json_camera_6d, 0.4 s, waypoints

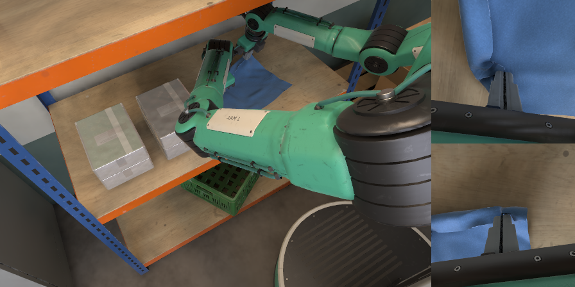R 117 -327 1145, -10 32 94, 72 -63 28, 1. L 16 -195 1120, 2 39 92, 55 76 -34, 1. Camera 1412, -7 -58 -81
{"right": {"position": [0.117, -0.327, 1.145], "rotation": [-0.682, -0.712, 0.167, 0.725, -0.628, 0.284], "gripper": 0.001}, "left": {"position": [0.016, -0.195, 1.120], "rotation": [0.832, -0.516, 0.204, 0.555, 0.760, -0.337], "gripper": 0.001}}

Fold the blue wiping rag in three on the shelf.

{"right": {"position": [0.125, -0.334, 1.143], "rotation": [-0.678, -0.718, 0.156, 0.726, -0.623, 0.291], "gripper": 0.000}, "left": {"position": [0.017, -0.192, 1.124], "rotation": [0.832, -0.517, 0.204, 0.555, 0.760, -0.337], "gripper": 0.000}}
